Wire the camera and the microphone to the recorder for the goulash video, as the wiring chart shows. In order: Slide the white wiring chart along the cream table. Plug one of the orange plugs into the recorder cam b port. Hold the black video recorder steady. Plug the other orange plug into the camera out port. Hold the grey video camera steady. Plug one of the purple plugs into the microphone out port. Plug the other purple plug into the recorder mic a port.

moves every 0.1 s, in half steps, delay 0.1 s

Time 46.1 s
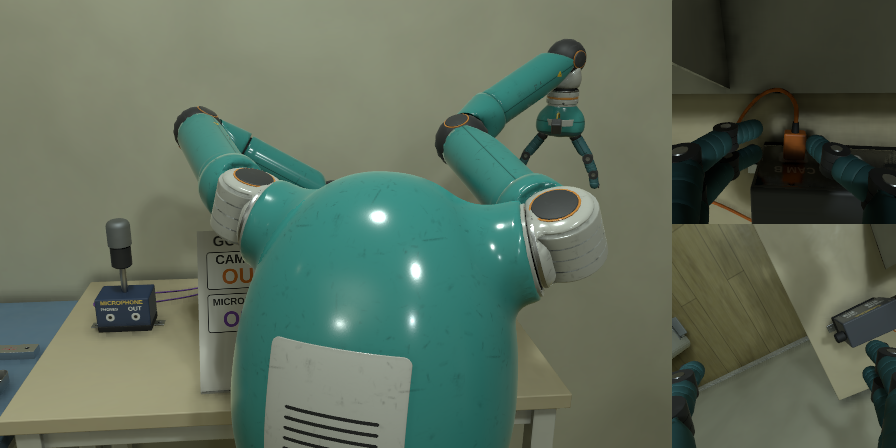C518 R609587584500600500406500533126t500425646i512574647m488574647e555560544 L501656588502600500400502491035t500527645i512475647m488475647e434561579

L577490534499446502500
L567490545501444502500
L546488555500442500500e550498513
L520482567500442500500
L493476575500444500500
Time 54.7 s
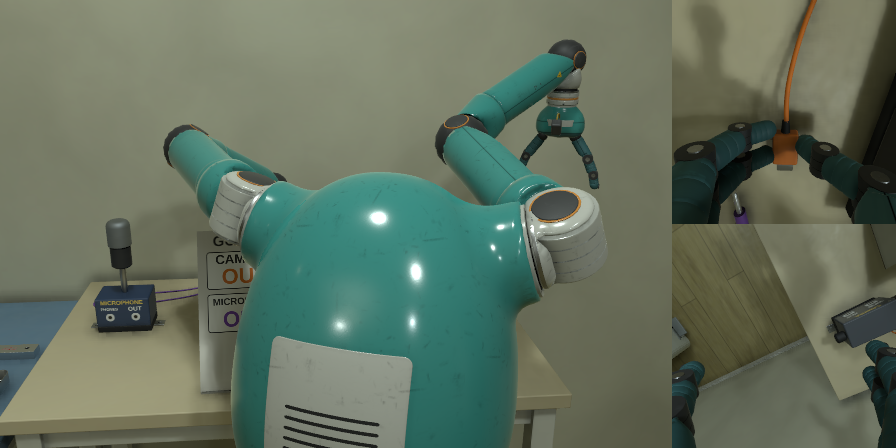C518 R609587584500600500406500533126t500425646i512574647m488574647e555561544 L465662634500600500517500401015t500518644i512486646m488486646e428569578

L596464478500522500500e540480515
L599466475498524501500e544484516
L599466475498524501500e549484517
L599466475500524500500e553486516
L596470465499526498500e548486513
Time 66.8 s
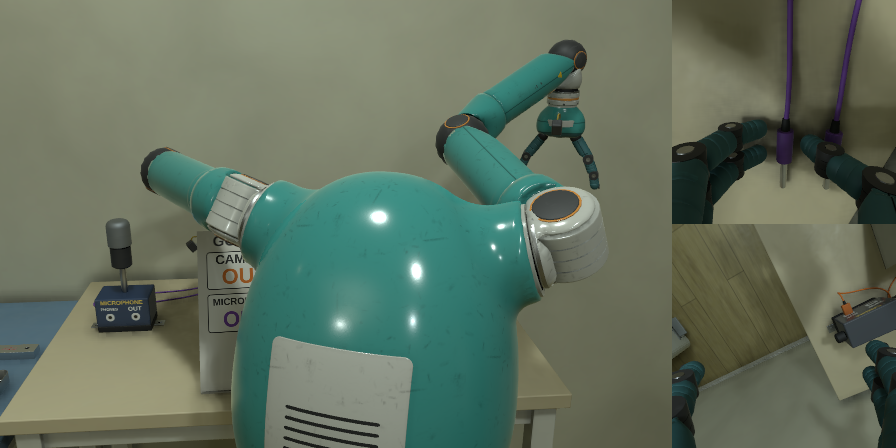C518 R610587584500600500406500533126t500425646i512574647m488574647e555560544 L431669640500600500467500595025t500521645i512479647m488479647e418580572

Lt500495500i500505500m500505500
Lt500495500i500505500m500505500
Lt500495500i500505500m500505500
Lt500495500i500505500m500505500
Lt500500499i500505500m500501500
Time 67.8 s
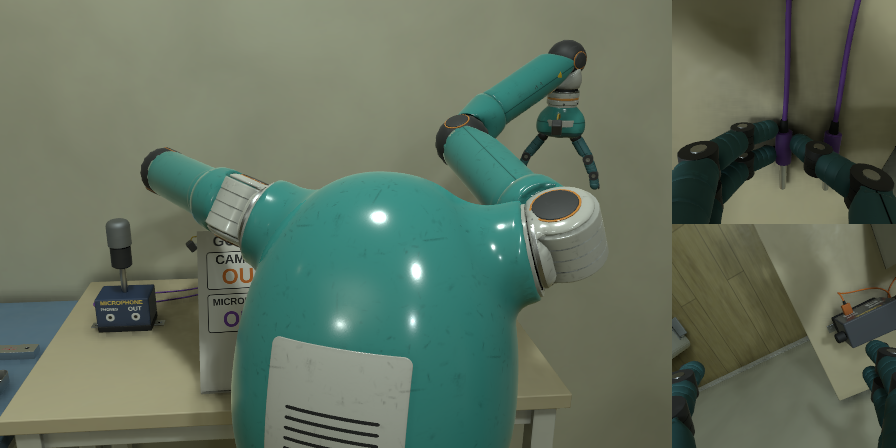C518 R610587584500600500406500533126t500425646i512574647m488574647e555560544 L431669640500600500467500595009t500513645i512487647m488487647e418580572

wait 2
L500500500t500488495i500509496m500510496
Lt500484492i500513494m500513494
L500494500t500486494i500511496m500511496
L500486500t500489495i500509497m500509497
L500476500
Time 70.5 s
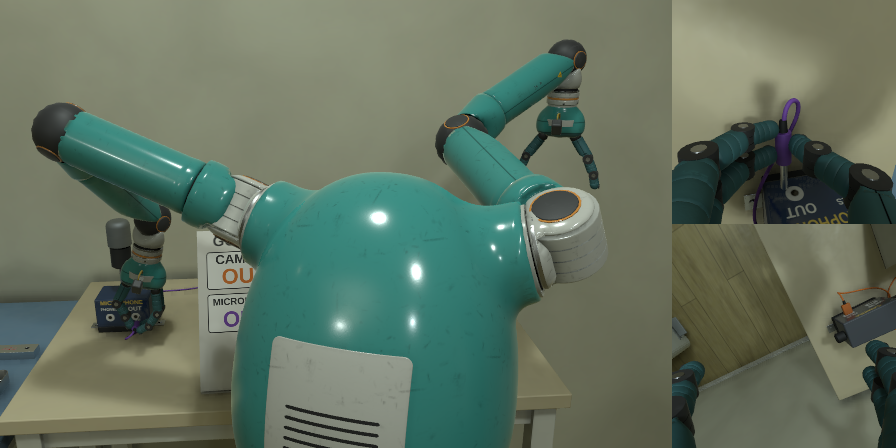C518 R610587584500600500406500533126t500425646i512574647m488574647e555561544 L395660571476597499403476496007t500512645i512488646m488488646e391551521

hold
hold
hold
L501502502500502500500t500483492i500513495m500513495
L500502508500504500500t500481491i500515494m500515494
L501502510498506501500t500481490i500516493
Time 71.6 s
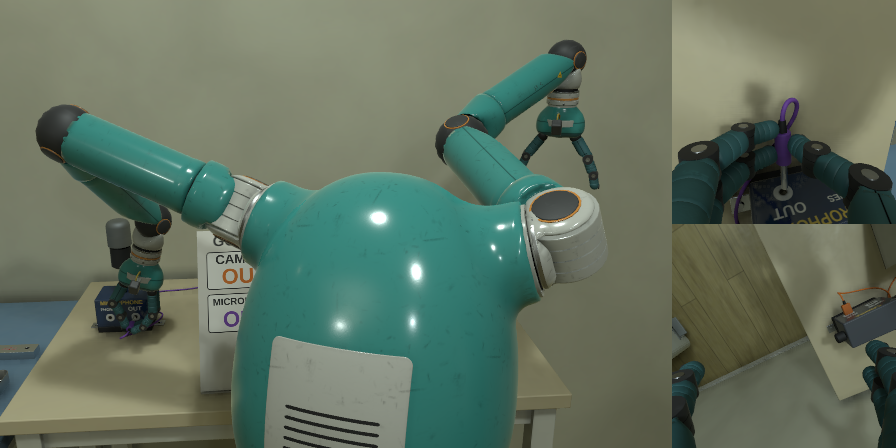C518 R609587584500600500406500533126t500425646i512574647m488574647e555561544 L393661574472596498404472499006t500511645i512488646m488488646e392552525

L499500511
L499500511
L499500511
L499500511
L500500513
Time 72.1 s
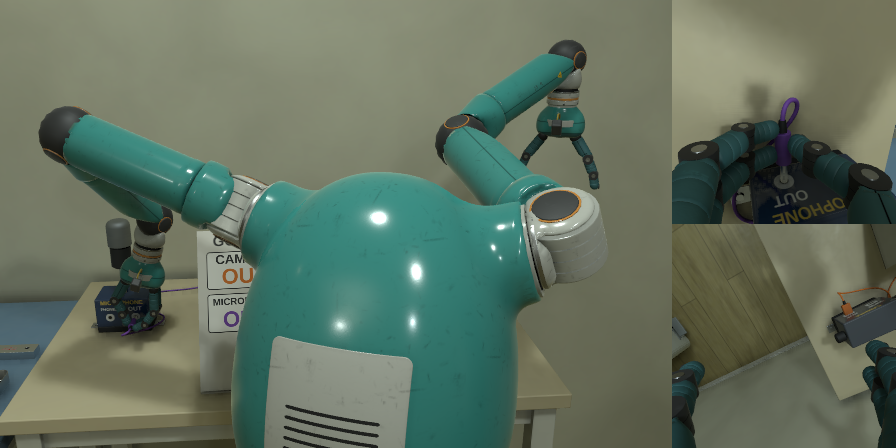C518 R610587584500600500406500533126t500425646i512574647m488574647e555561544 L393662577472596498404472499006t500511645i512488646m488488646e392553527

L498500515500500500500t500480490i500517493m500517493
L499500517t500478488i500519491m500519491
L499500517t500475486i500521490m500521490
L498500515t500474485i500522489m500522489
L497500520
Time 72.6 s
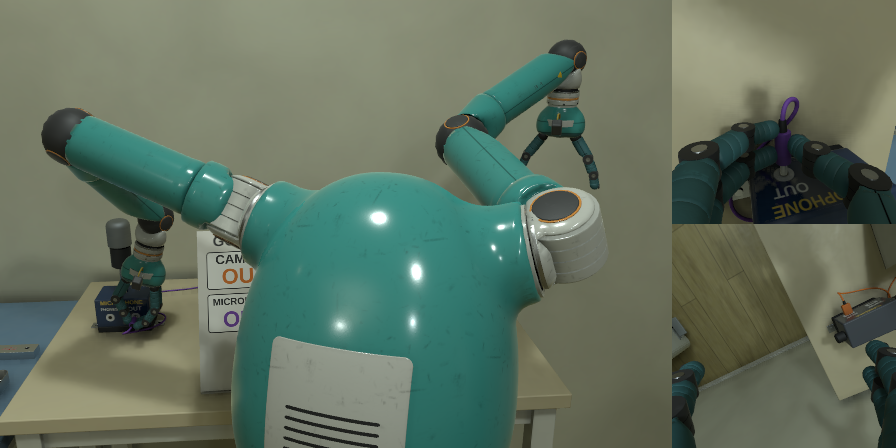C518 R610587584500600500406500533126t500425646i512574647m488574647e555561544 L393662579472596497404472499006t500511645i512488646m488488646e392554529

L499500523
L499500525
L498500528
L497500532
L497500526
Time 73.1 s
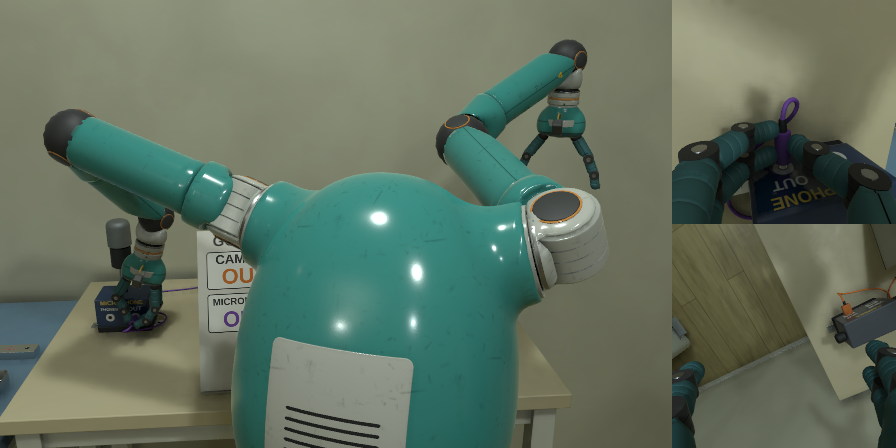C518 R610587584500600500406500533126t500425646i512574647m488574647e555561544 L393661581472596497404472499006t500511645i512488646m488488646e392555530

hold
hold
L500500513
L500500508
L499500504
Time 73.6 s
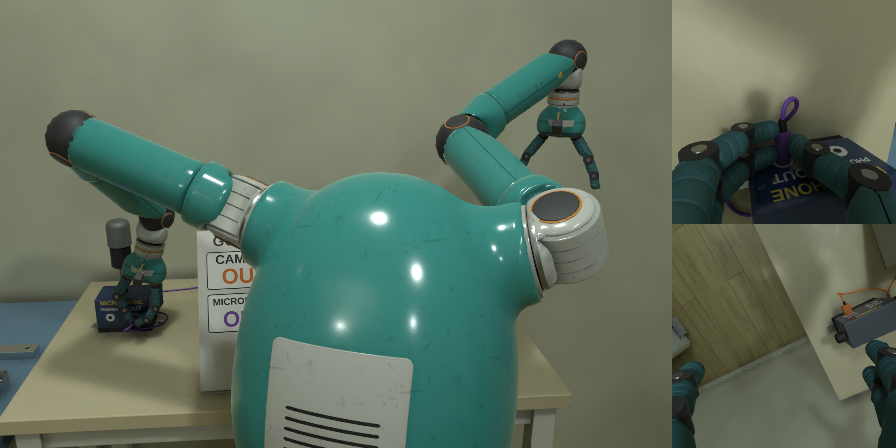C518 R610587584500600500406500533126t500425646i512574647m488574647e555561544 L392661582472596496404472499006t500511645i512488646m488488646e392555531

L500500500
L501500496
L500500494
L500500494
hold
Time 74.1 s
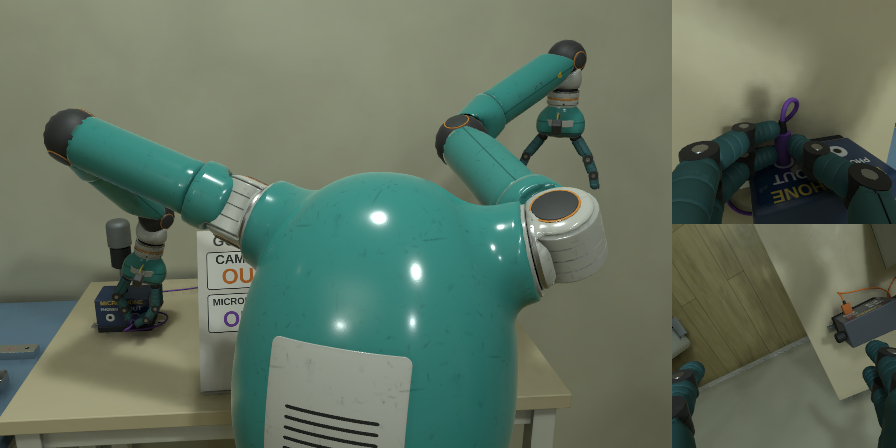C518 R610587584500600500406500533126t500425646i512574647m488574647e555561544 L393661582472596498404472499006t500511645i512489646m488488646e392555530

hold
L500500500500500500500
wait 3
Lt500478488i500517492m500518492
Lt500491496i500507497m500507497
Lt500501500i500499500m500499500
L499500498t500502500i500498500m500498500
Lt500503500i500497500m500497500
Lt500504500i500497500m500496500
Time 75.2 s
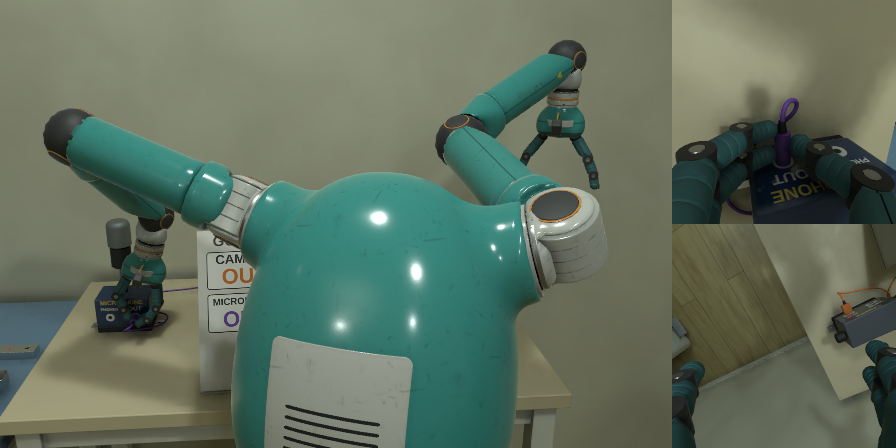C518 R610587584500600500406500533126t500425646i512574647m488574647e555561544 L393661582472596498404472499010t500513645i512486646m488486646e392555530

Lt500510500i500492500m500491500
Lm500493500
hold
hold
L500498500
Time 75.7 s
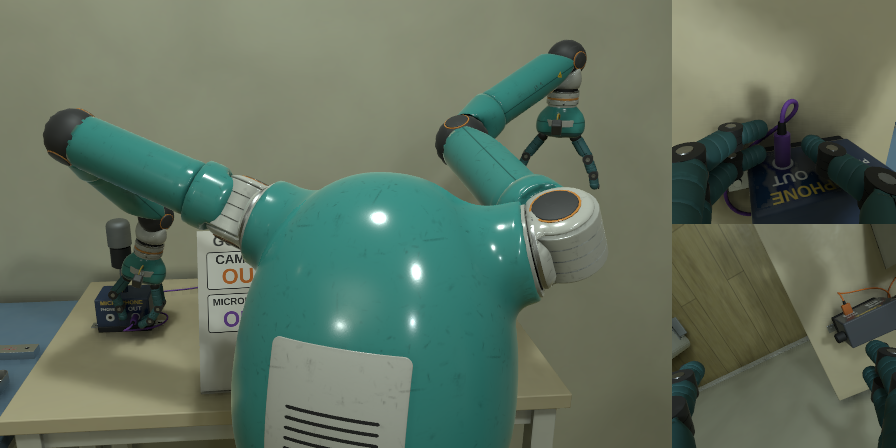C518 R610587584500600500406500533126t500425646i512574647m488574647e555561544 L392661582472596498404472499028t500523645i512478646m488478646e392555530

L501488489
L503476480499500498500
L516460483499506490500
L533448492498516480500
L550446514498528471500
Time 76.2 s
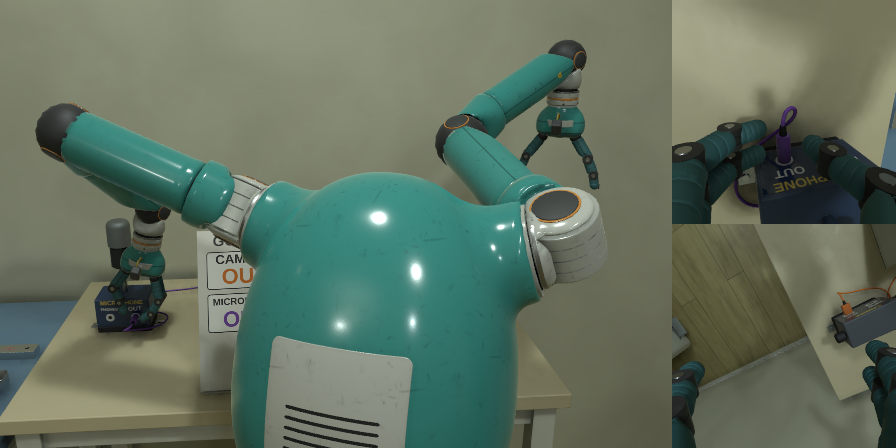C518 R609587584500600500406500533126t500425646i512574647m488574647e555561544 L395655579477597499403477502029t500524645i512478646m488477646e392552524

L562454540497540468500
L563474565496546472500
L558496585497550482500
L549510596498550492500
L540518599499546498500
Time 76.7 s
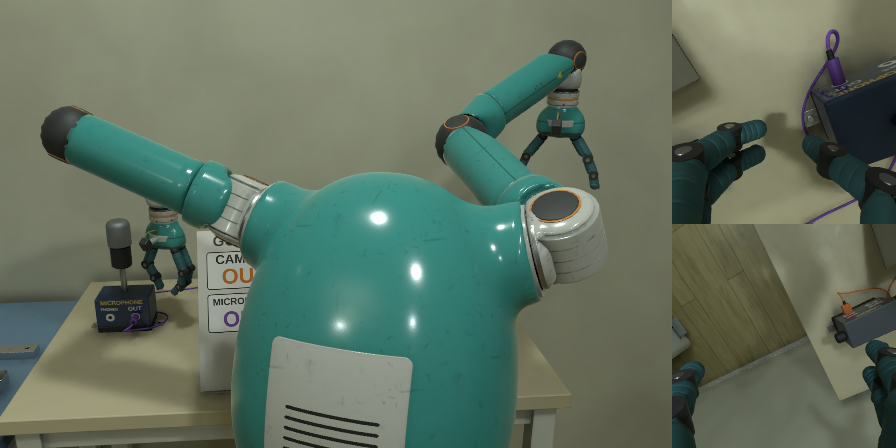C518 R609587584500600500406500533126t500425646i512574647m488574647e555561544 L411647594500600500409500541029t500524645i512478646m488477646e392553528

L536520602500540500500
L532522601500538500500
L528522602500538500500
L526522603502540501500e552536585
L527522600502542501500
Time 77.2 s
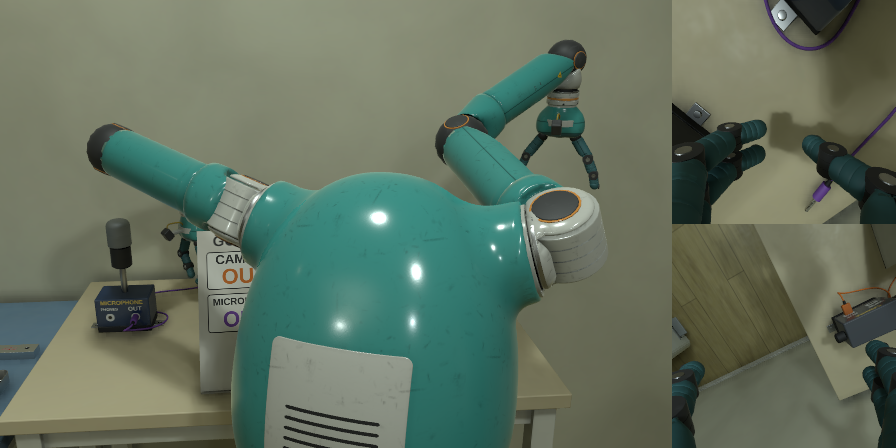C518 R609587584500600500406500533126t500425646i512574647m488574647e555561544 L420653621501600498431502572029t500524645i512478646m488477646e400565553

L526518595502542501500
L520520582500538500500
L517516570501532502500
L511514553502526501500
L509510537502518501500
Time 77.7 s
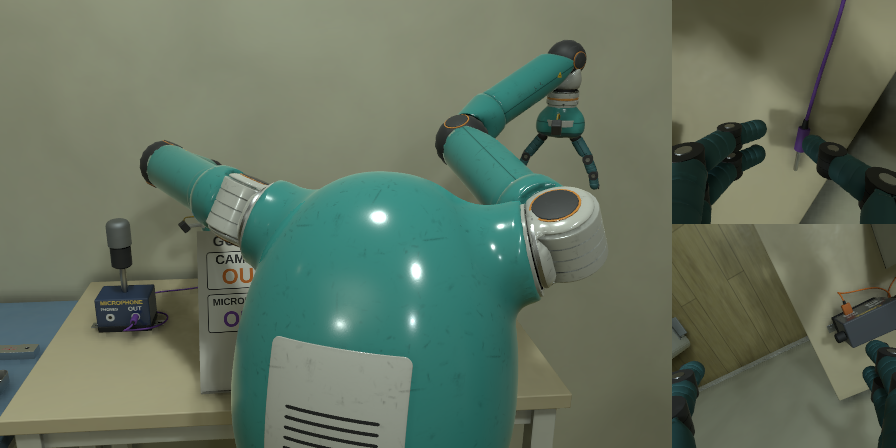C518 R609587584500600500406500533126t500425646i512574647m488574647e555561544 L427658644500600499460501592029t500524645i512478646m488477646e418577572

L504504520501510502500
hold
L499500502
hold
hold
hold
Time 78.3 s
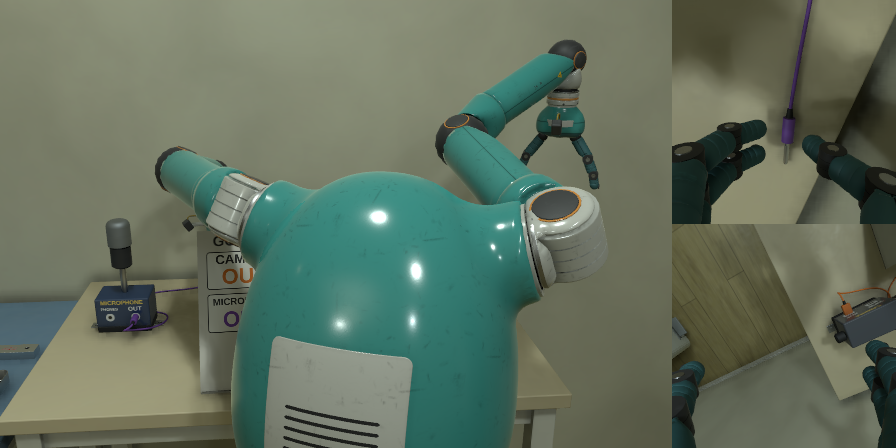C518 R609587584500600500406500533126t500425646i512574647m488574647e555560544 L428659648500600499466501594029t500524645i512478646m488477646e424580576

hold
L499510502502500499500
L499522504502502499500
L500530506500504500500
L502532508500504500500
L501530504
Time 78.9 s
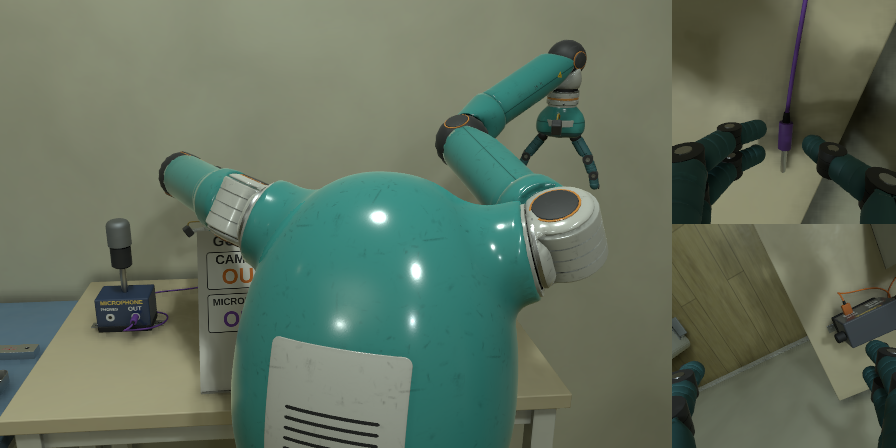C518 R609587584500600500406500533126t500425646i512574647m488574647e555560544 L427664649500600500468500595029t500524645i512478646m488477646e425583577

L501524502
L500518500502500499500
L500514500
L498508501
hold
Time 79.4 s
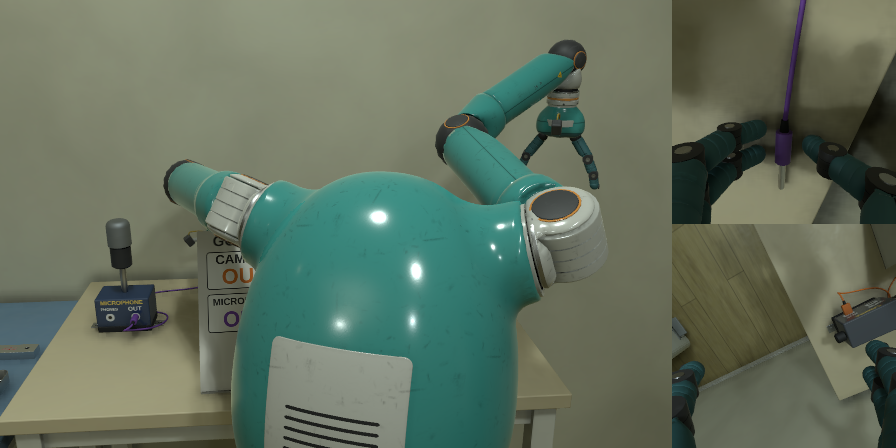C518 R609587584500600500406500533126t500425646i512574647m488574647e555560544 L427669649500600501468500595029t500524645i512478646m488477646e427587578

hold
Lt500497500i500503500m500503500
L500502500i500504500m500504500
Lt500496500
Lt500496500i500504500m500504500
Lt500496501i500504501m500504501
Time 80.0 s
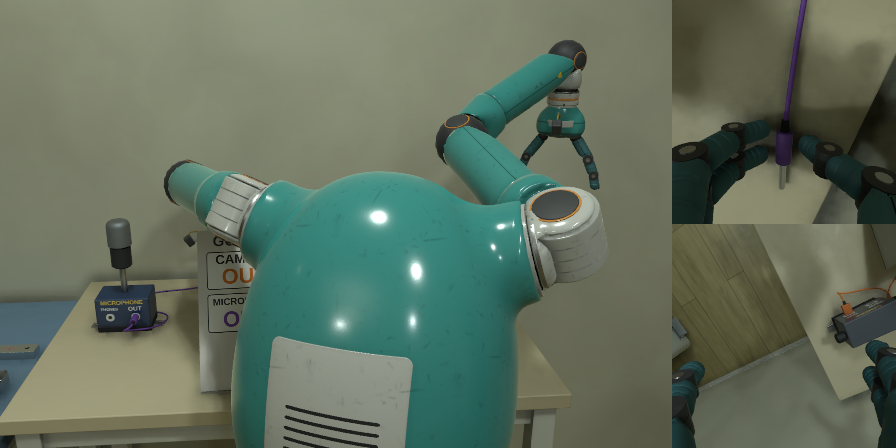C518 R610587584500600500406500533126t500425646i512574647m488574647e555561544 L428669649500600500468500595022t500520645i512481646m488480646e427587578

Lt500496501
Lt500496500i500504500m500504500
Lt500495500i500506500m500506500
Lt500495500i500506500m500506500
Lt500495500i500505500m500505500
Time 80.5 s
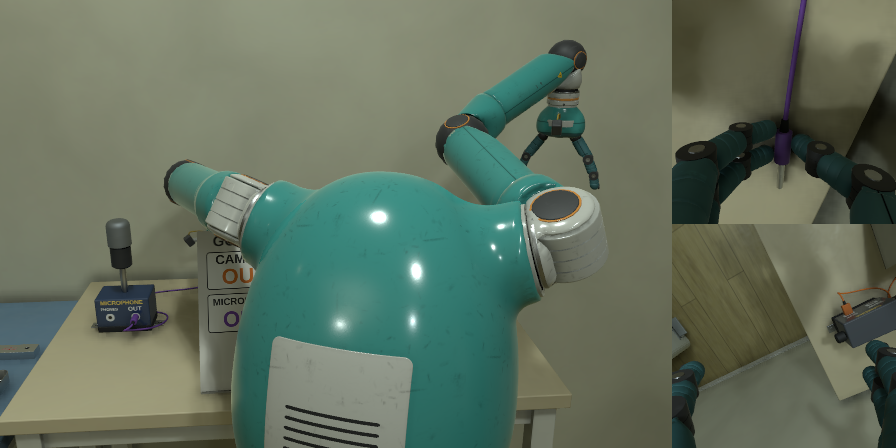C518 R610587584500600500406500533126t500425646i512574647m488574647e555560544 L428669649500600500468500595011t500514646i512486647m488485647e427587578

Lt500498499i500502499m500502499
Lt500495497i500504498m500504498
Lt500492496i500506497m500506497
hold
Lt500492497i500507498
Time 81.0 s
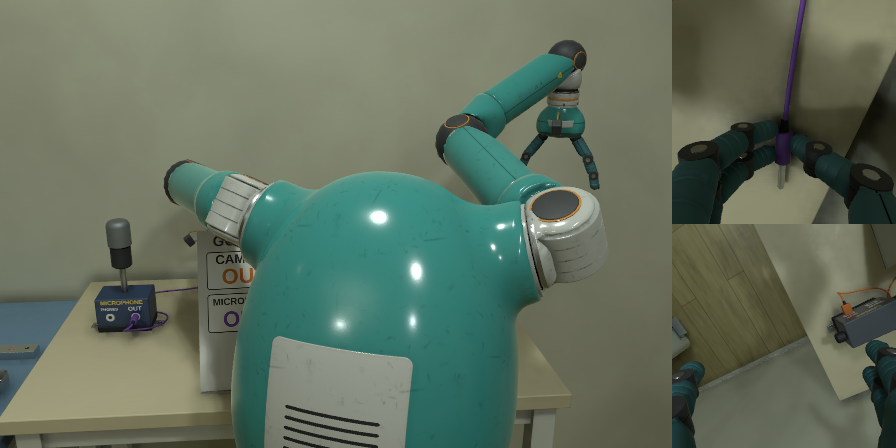C518 R610587584500600500406500533126t500425646i512574647m488574647e555561544 L428669649500600500468500595009t500513645i512487647m488487646e427587578

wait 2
Lt500488495i500510496m500509497
L500500500t500483492i500513494m500512495
L500494500i500514494
L500486500t500486494i500511496m500510496
L500476500t500489495i500509497m500508497
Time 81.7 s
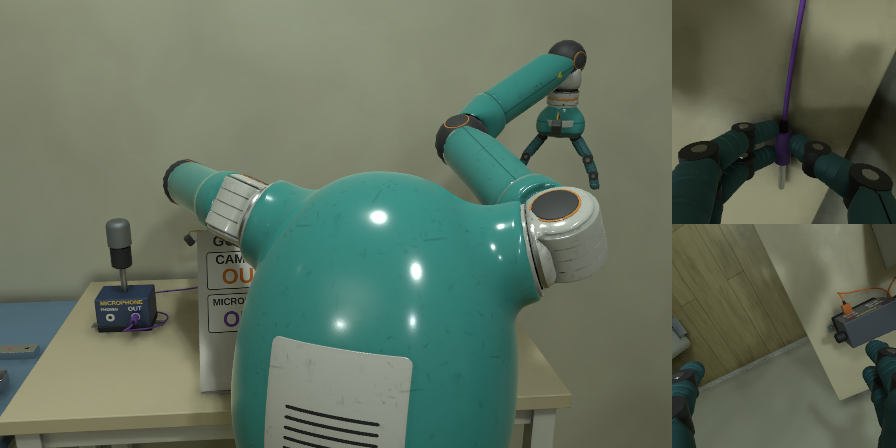C518 R609587584500600500406500533126t500425646i512574647m488574647e555561544 L428668649500600500469500595007t500512645i512488646m488487646e426587578

L498468494500498500500e486470496
L494464473500486500500i500510496
L490462447499472498500
L486464423499466498500t500488495i500511496m500509497
L485470406499466498500
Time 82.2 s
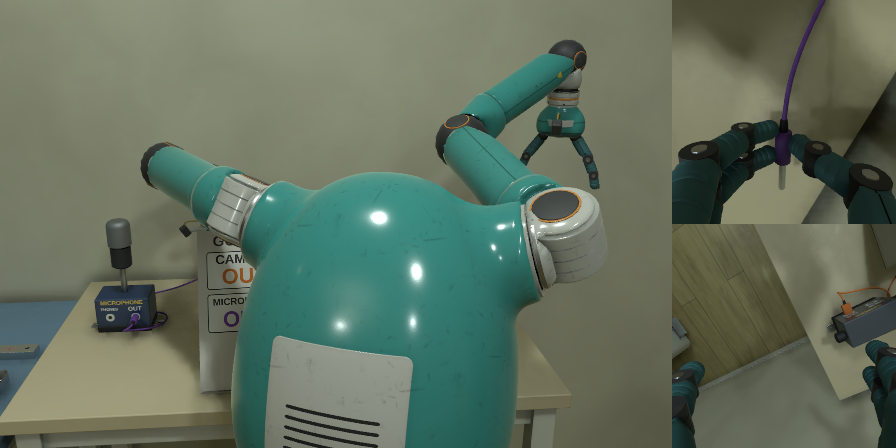C518 R610587584500600500406500533126t500425646i512574647m488574647e555561544 L426659641500600501456500590008t500512645i512488647m488487646e418577573

L483476399499470498500t500486494i500512495m500511496
L484484396498474499500t500485492i500513494m500512495
L485490394498474499500t500484492i500514494
L485494392500472500500m500512495
L485498392499470498500
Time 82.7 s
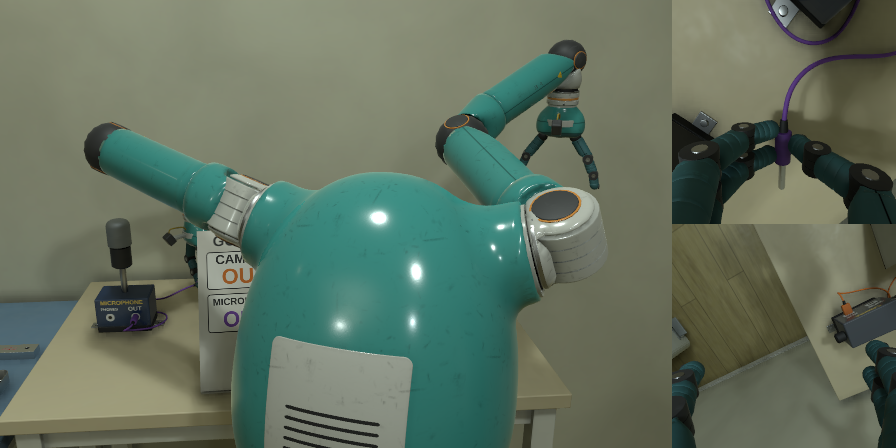C518 R610587584500600500406500533126t500425646i512574647m488574647e555561544 L421654614500600501433499574007t500512645i512488646m488487646e400564552

L485500394498466499500
L485500394498464499500
L490502395497462497500t500489496i500510497m500509497e481470422
L507506402495458491500
L529508414494454481500i500510496
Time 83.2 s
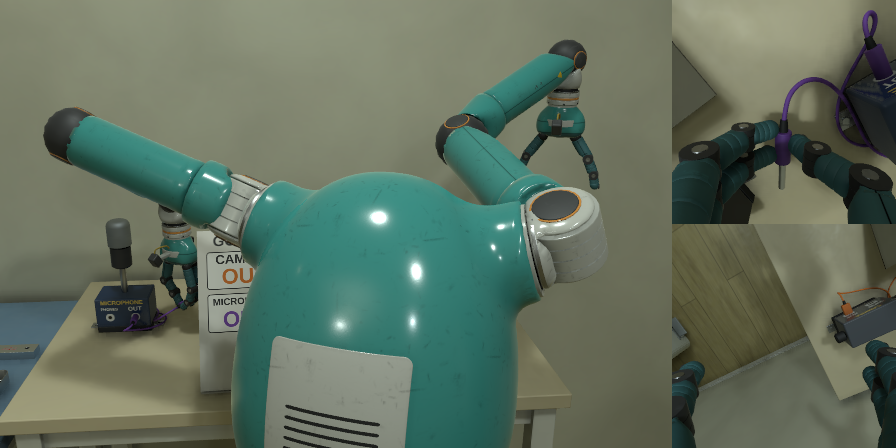C518 R610587584500600500406500533126t500425646i512574647m488574647e555561544 L418654585502600500412501548008t500512645i512488647m488487646e392554530

L554514442492454471500t500489495
L574518476489458462500
L587520497489464457500
L586520508492468459500t500487494i500511495m500510496
L578518508494472464500t500485493i500512494m500511495
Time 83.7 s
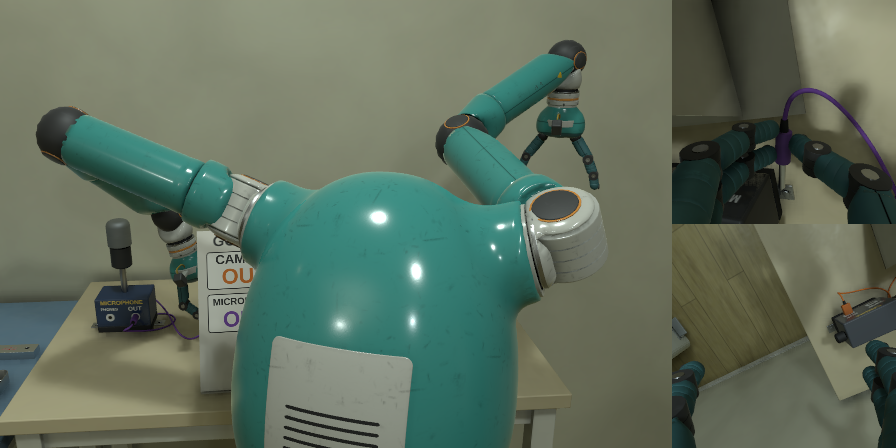C518 R610587584500600500406500533126t500425646i512574647m488574647e555561544 L437658575532595498406532510008t500512645i512488647m488487647e391553525

L565514508493478471500t500484492i500514494m500512495
L549510504495484476500
L535508504497488482500t500486494i500511496m500510496
L519504501499492490500t500489495i500510496m500508497
hold
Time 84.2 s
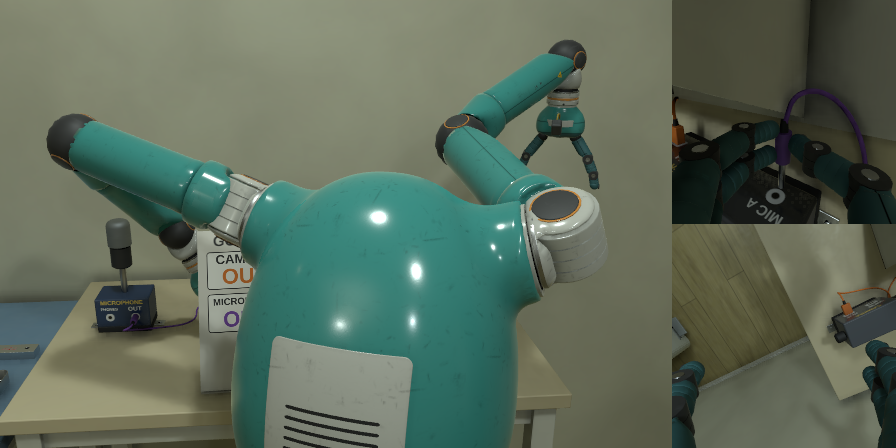C518 R609587584500600500406500533126t500425646i512574647m488574647e555561544 L451661576553585501415553492007t500512645i512488647m488487646e392557532

hold
hold
L501500502t500483492i500514494m500513495
L502500506502502501500t500481491i500516493m500515494
L502500508504504501500t500480490m500515493
L502502508504502501500
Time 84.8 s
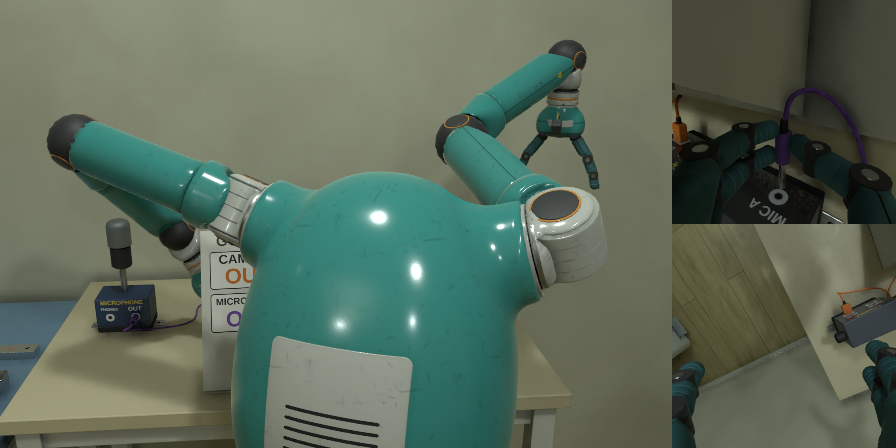C518 R609587584500600500406500533126t500425646i512574647m488574647e555561544 L452661577553585502416553492007t500512645i512488646m488488646e392557533

L500502508i500517492
L501500510502500499500
L500500513
L500500513
L499500511
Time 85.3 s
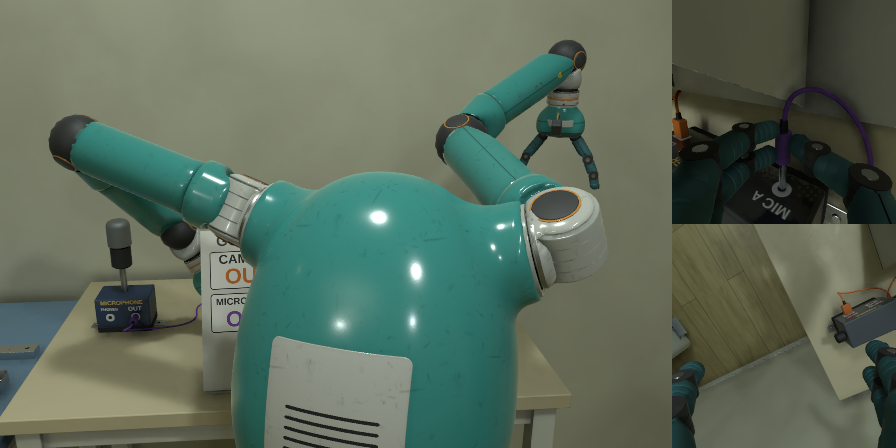C518 R609587584500600500406500533126t500425646i512574647m488574647e555561544 L452662579553585503416553494007t500512645i512488646m488488646e392558534

L499500511
L499500511
L500500513
L498500513
L498500515t500478488i500519491m500517492
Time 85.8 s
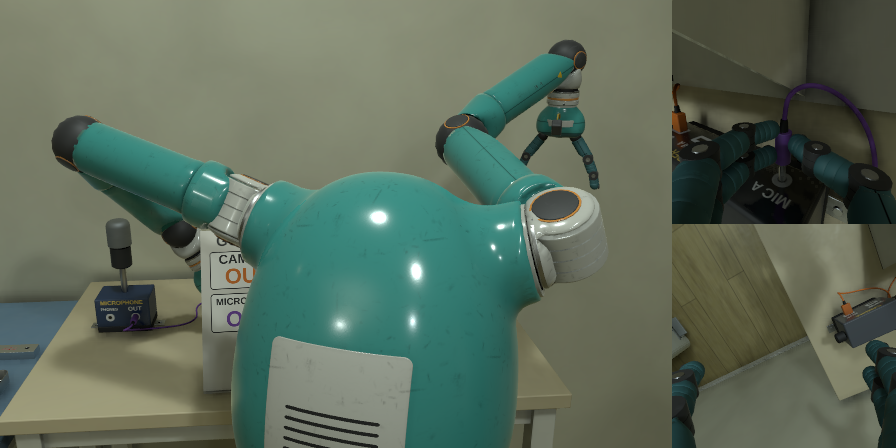C518 R610587584500600500406500533126t500425646i512574647m488574647e555561544 L452662582553585503416553494007t500512645i512488646m488488646e393558535

L499500519t500475486i500521490m500519491
L499500517t500473484i500523489m500521490
L497498518
L498500521
L499500523t500474485
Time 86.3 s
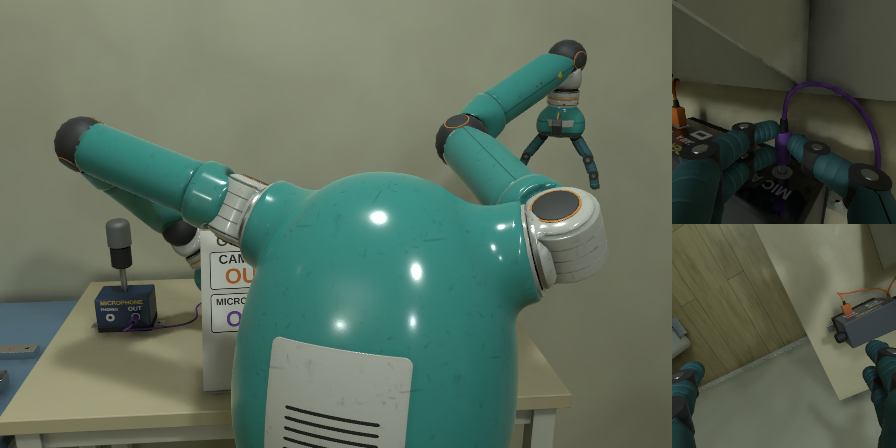C518 R610587584500600500406500533126t500425646i512574647m488574647e555561544 L452661584553585502416553494006t500511645i512488646m488488646e393559537

L497500526
L496500530
L498500528
L498500521
hold
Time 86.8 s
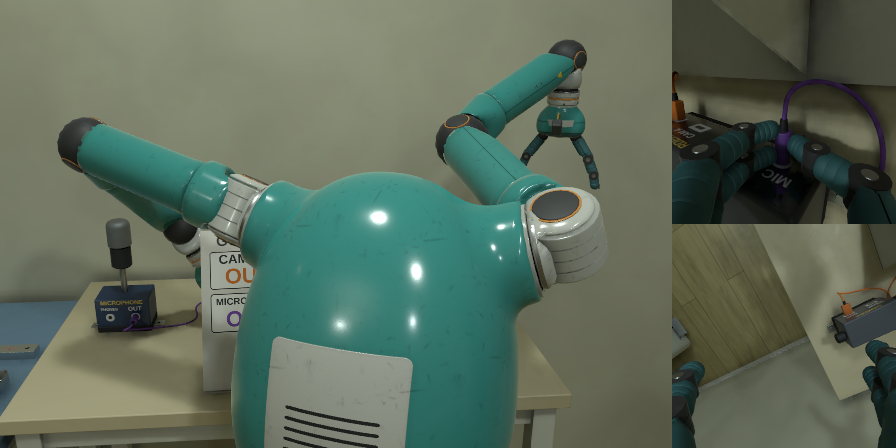C518 R610587584500600500406500533126t500425646i512574647m488574647e555561544 L451662587553585502416553495006t500511645i512488646m488488646e394560539

L499500517502498501500
L500500513
L498500509
L499500502
L500500500
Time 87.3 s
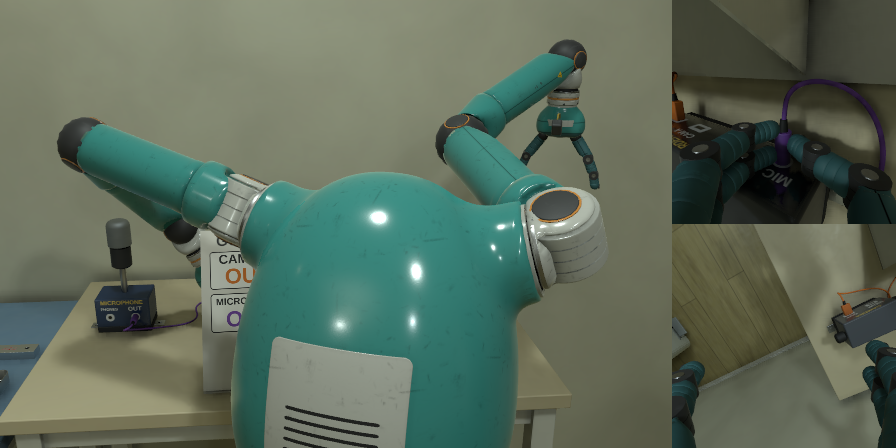C518 R609587584500600500406500533126t500425646i512574647m488574647e555561544 L451662587553585503415553495006t500511645i512488646m488488646e394560539

L501500496
L500500494
hold
hold
L500500500500500500500
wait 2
